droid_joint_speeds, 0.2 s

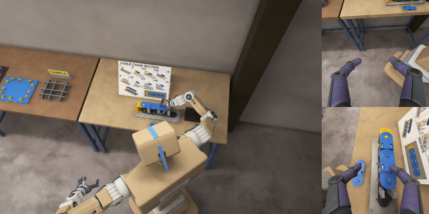R joints 22 42 -9 91 -71 -21 136, 468 -304 156, 47 46 -75, 70 -71 1, 68, tips 0 -42 146, 0 42 146. L joints 4 104 -60 128 4 4 149, 280 362 190, 48 -50 -72, -72 -70 0, 68, tips 0 43 146, 0 -42 147. Torso joints 666. Base. Camera -351 228 1895, 41 -27 -87, -57 -82 -1

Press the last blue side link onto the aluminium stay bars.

[-0.57, -0.12, 0.04, 0.56, 0.29, -0.32, 0.14, 0.46, 0.000, 0.000, 0.000, 0.000, 0.000, 0.000, 0.00, 0.00, 0.01, 0.00, -0.01, 0.00, 0.00, 0.45, 0.000, 0.000, 0.000, 0.000, 0.000, 0.000, 0.000, 0.000, 0.000, 0.00]
